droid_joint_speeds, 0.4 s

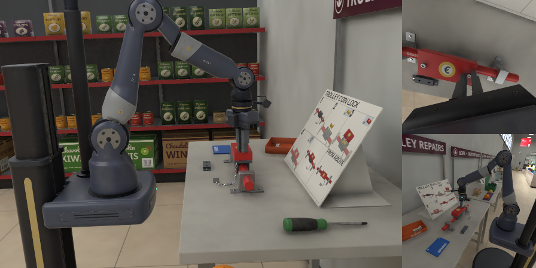R joints -7 25 94 0 60 157, 465 54 109, 0 0 -100, 51 -86 0, 13. Torso joints 466. Base. Camera 317 -1100 432, 1 97 -23, 100 -2 -4

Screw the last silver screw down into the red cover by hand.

[0.00, -0.01, -0.02, 0.00, 0.03, -0.04, 0.78, 0.000, 0.000, 0.000, 0.000]
